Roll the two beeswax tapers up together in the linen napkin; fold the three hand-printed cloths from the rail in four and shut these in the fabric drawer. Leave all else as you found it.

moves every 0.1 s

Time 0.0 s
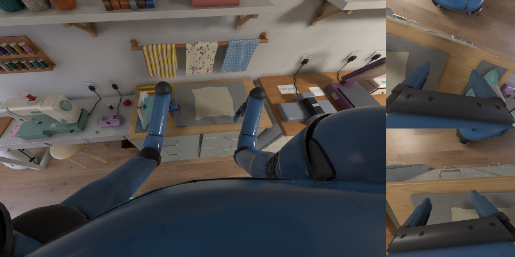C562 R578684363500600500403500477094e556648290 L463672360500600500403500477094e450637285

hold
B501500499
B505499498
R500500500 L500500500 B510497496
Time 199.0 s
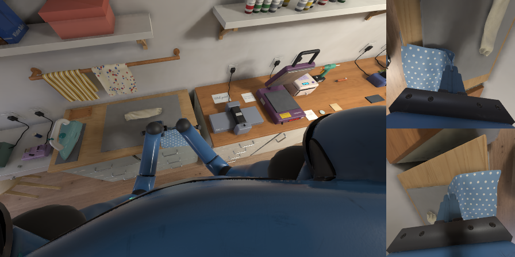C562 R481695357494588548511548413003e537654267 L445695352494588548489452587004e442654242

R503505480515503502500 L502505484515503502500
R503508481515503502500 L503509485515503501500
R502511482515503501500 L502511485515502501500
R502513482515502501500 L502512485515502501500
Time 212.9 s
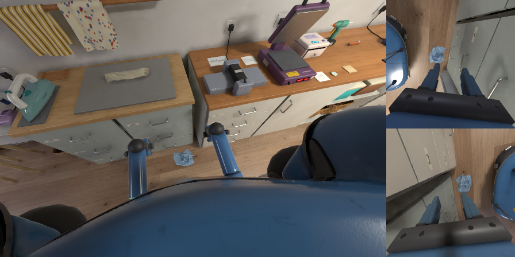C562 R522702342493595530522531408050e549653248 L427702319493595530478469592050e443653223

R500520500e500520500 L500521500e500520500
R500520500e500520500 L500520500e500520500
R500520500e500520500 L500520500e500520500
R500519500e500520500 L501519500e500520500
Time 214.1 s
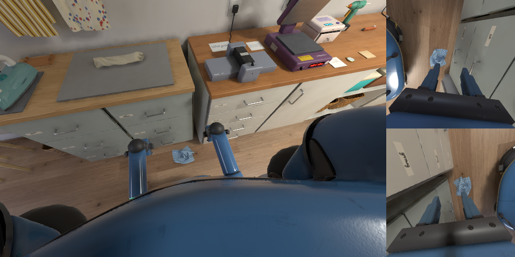C562 R522701342493595530522531408050e549655248 L427701320493595530478469592050e443655223

R500514500e500520501 L500514500e500520501
R500511499e500515500 L500511499e500515501
R500507499e500508500 L500507499e500508500
R500504500 L500504500
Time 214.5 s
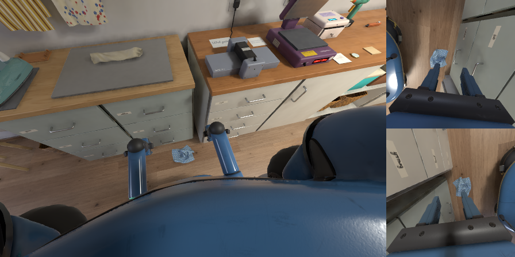C562 R522700342493595530522531408050e549654248 L427700319493595530478469592050e443654223

hold
hold
L500500500
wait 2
L500501500
R500503500e500504500 L500504500e500504500
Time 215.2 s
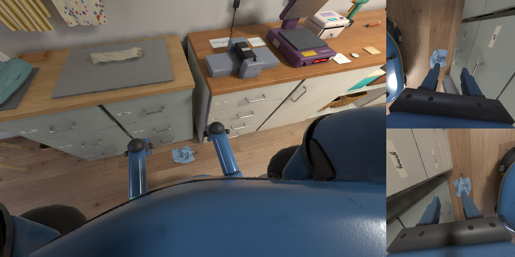C562 R522700342493595530522531408050e549655249 L427700320493595530478469592050e443655223

R500508500e500508500 L500507500e500508500
R500511500e500512500 L500511500e500512500
R500514500e500515500 L500514500e500515500
R500517500e500518500 L500517500e500518500
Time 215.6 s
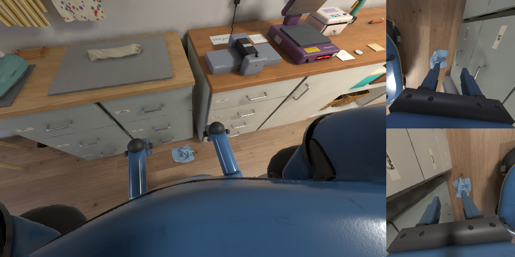C562 R522700342493595530522531408050e549654249 L427700320493595530478469592050e443654223

R500520500e500519500 L500520500e500520500
R500523500e500520500 L500523500e500520500
R500525500e500520499 L500525500e500520500
R500524499e500520499 L500524499e500520500
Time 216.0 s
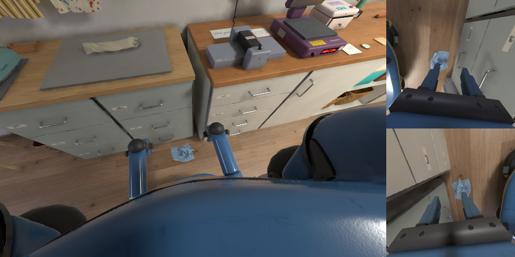C562 R522702342493595530522531408050e549653248 L427702320493595530478469593050e443653223

R500520500e500520500 L500520499e500520500
R500519500e500520500 L500519500e500520500
R500519500e500520500 L500519500e500520501
R500520500e500520500 L500520500e500520501
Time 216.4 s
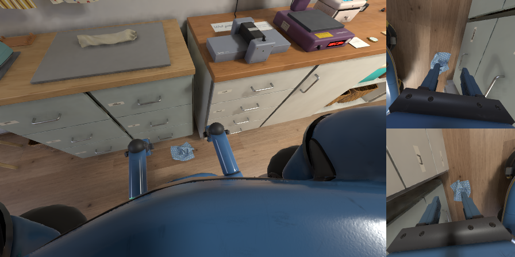C562 R522702342493595530522531408050e549653248 L427702319493595530478469592050e443653223

R500519500e500520500 L500519500e500520501
R500520500e500520500 L500520500e500520501
R500519500e500520500 L500519500e500520501
R500520500e500520500 L500520500e500520501
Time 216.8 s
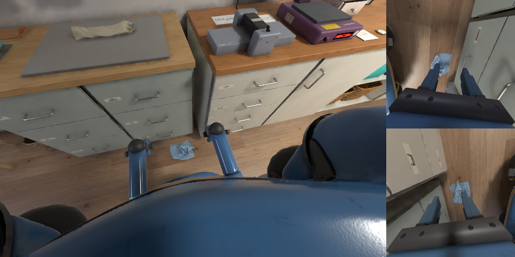C562 R522702342493595530522531408050e549653248 L427702319493595530478469592050e443653223

R500520500e500520500 L500520500e500520501
R500519500e500520500 L500519500e500520501
R500520500e500520500 L500520500e500520500
R500520500e500520500 L500520500e500520500
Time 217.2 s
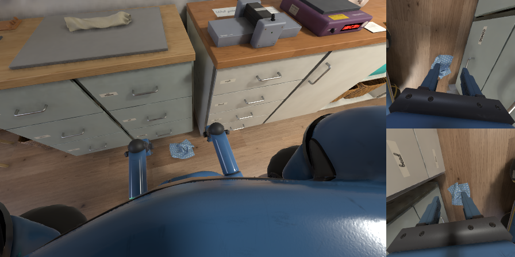C562 R522702342493595530522531408050e549653248 L427702319493595530478469592050e443653223

R500519500e500520500 L500519500e500520500
R500520500e500520500 L500520500e500520501
R500520500e500520500 L500520500e500520500
R500519500e500520500 L500519500e500520500
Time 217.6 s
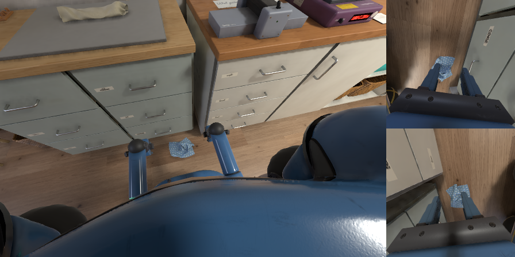C562 R522702342493595530522531408050e549653248 L427702320493595530478469592050e443653223

R500519500e500520500 L500519500e500520500
R500520500e500520500 L500521500e500520500
R500519500e500520500 L500519500e500520500
R500519500e500520500 L500519500e500520500
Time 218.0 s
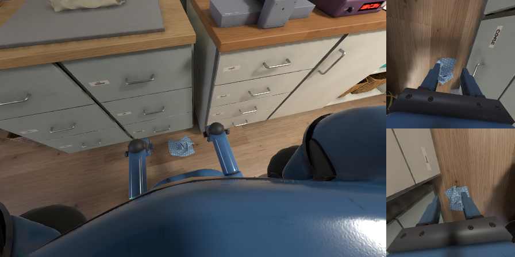C562 R522702342493595530522531408050e549655248 L427702319493595530478469592050e443655223

R500519500e500520500 L500519500e500520500
R500521500e500520500 L500520500e500520500
R500521500e500520500 L500521500e500520500
R500520500e500520500 L500520500e500520500
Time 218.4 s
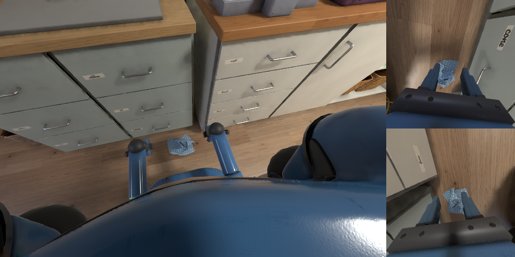C562 R522702342493595530522531408050e549653248 L427702320493595530478469592050e443653223

R500519500e500520500 L500519500e500520500
R500519500e500520500 L500519500e500520500
R500519500e500520500 L500519500e500520500
R500518500e500520500 L500518500e500520500
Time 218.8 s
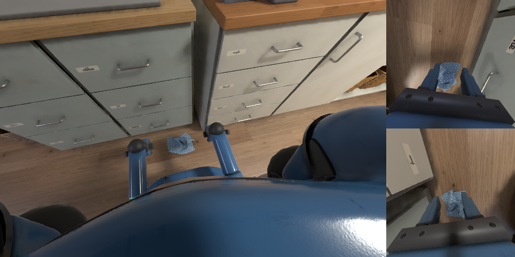C562 R522702342493595530522531408050e549653248 L427702320493595530478469592050e443653223

R500516500e500520500 L500516500e500520501
R500513500e500519501 L500513500e500519501
R500510500e500513501 L500510500e500513501
R500506500e500506500 L500506500e500506500
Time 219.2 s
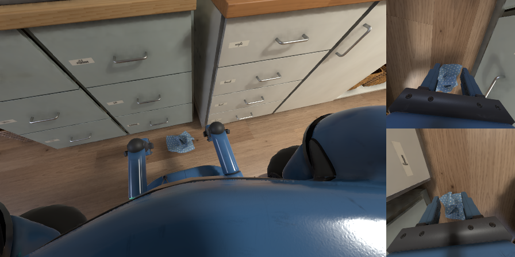C562 R522700342493595530522531408050e549654249 L427700320493595530478469592050e443654223

hold
hold
hold
R501503499e500503500 L500503500e500503500
R501510499e500510500 L500510500e500510500
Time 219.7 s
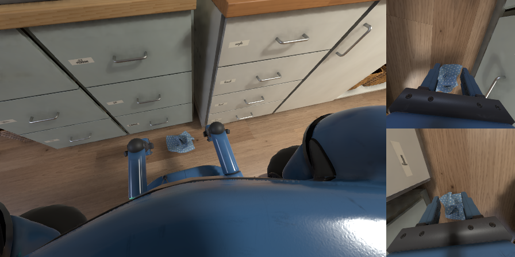C562 R522700342493595530522531408050e549655249 L427700320493595530478469592050e443655223

R500518500e500517500 L500518500e500517500
R500523500e500520500 L500523500e500520500
R500524500e500520500 L500524499e500520500
R500522500e500520500 L500522499e500520500
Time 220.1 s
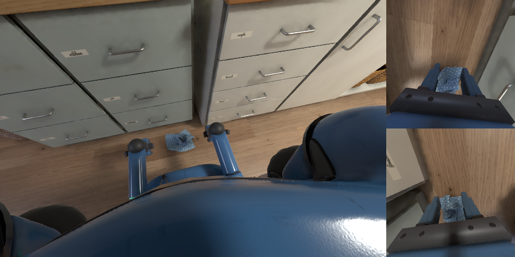C562 R522701342493595530522531408050e549655248 L427701319493595530478469592050e443655223

R500517500e500520501 L500517500e500520501
R500508500e500515501 L500508500e500515501
hold
hold
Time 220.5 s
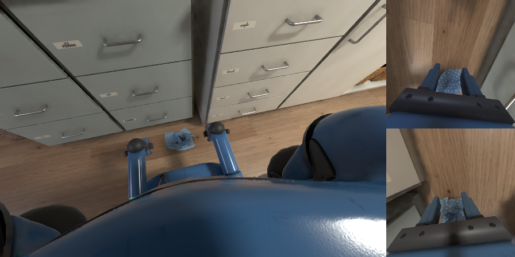C562 R522700342493595530522531408050e549655248 L427700319493595530478469592050e443655223

hold
hold
hold
B504500500
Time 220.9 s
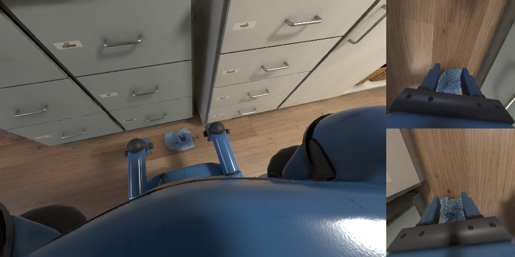C562 R522700342493595530522531408050e549655249 L427700319493595530478469592050e443655223

B514500501
B526500502
B532500502
B531500502
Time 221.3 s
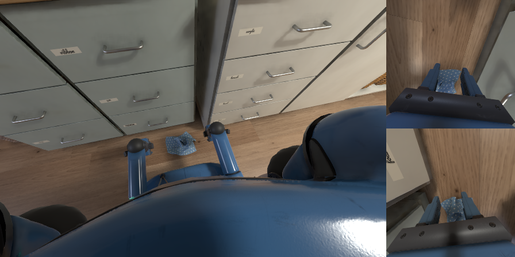C562 R522700342493595530522531408050e549655246 L427700319493595530478469592050e443654221

R500500500 L500500500 B524500502
B512500501
hold
hold
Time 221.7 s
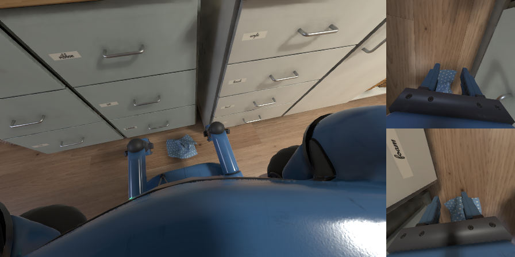C562 R522700342493595530522531408050e549655249 L427700320493595530478469592050e443655224

hold
hold
hold
R497500500499504502494
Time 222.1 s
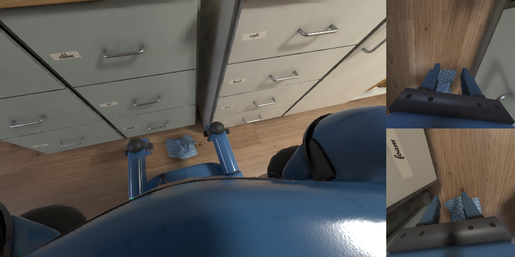C562 R522700342493595530521531407050e549655249 L427700319493595530478469592050e443655223

R494501500498507504500
R491503501497510505500
R488504501497513506500
R486504502497515507500
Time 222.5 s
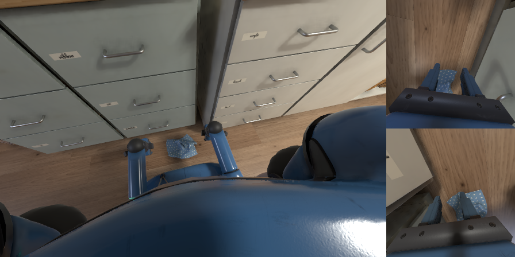C562 R518701342491596528505528404044e548655251 L427700319493595530478469592050e443655223

R486504502496516508500
R486505502496516508500
R485506502496516508500
R487506502496514507500
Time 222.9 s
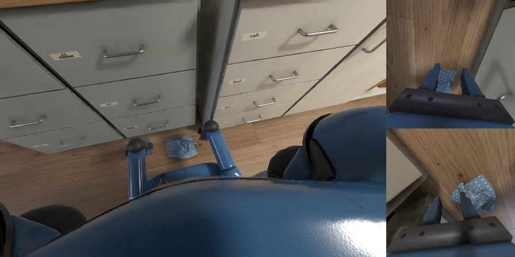C562 R511704343485596525475521405044e547655254 L427700319493595530478469592050e443655223

R493503502498509504500
hold
R499499500
hold
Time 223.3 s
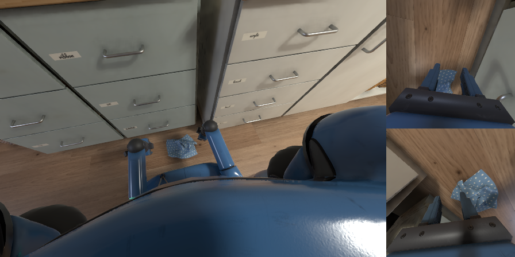C562 R510704344484596525470519407044e547655255 L427700319493595530478469592050e443655223

R500500500
L500499500
R500495500e500495500 L500494500e500495500
R500486500e500486500 L500486500e500486500
R500480500e500480500 L500481500e500480500
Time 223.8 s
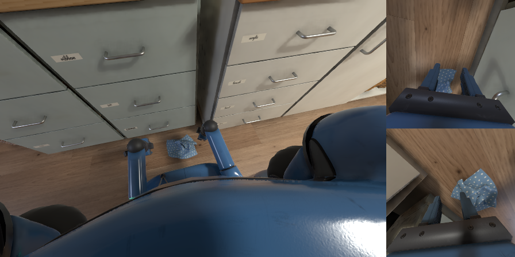C562 R510704344484596525470519407044e547655255 L427700319493595530478469592050e443655223

R500480500e500479500 L500480500e500479500
R500484500e500482500 L500484500e500482500
R500491500e500490500 L500491500e500490500
hold
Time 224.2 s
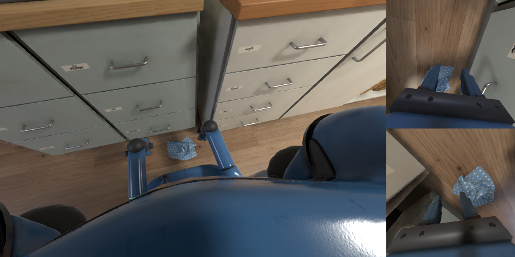C562 R510705344484596525470519407044e547655255 L427700320493595530478469592050e443655223

hold
hold
hold
R497501502499503501500
